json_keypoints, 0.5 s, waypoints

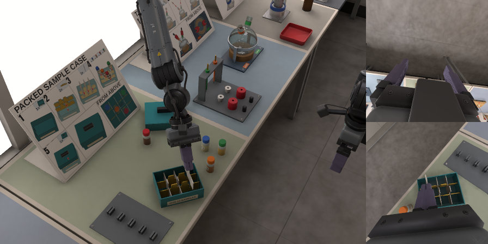R 406 -422 114, 57 19 -80, 32 -95 0, 1. L 463 -9 261, 0 -1 -100, 86 -51 1, 94. Base. Camera 1167 -409 1112, -69 -3 -73, -4 100 0
{"right": {"points": [337.8, -444.7, 209.9, 402.5, -411.9, 113.7, 409.2, -431.7, 113.8]}, "left": {"points": [462.5, -7.7, 381.4, 512.0, -38.0, 261.9, 413.7, 19.8, 261.0]}, "base": [0.0, 0.0, 0.000]}

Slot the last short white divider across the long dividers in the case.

{"right": {"points": [338.1, -444.8, 173.9, 402.9, -412.5, 77.7, 409.3, -431.5, 77.7]}, "left": {"points": [462.5, -7.6, 381.4, 512.0, -37.9, 261.9, 413.7, 19.9, 261.0]}, "base": [0.1, 0.1, 0.000]}
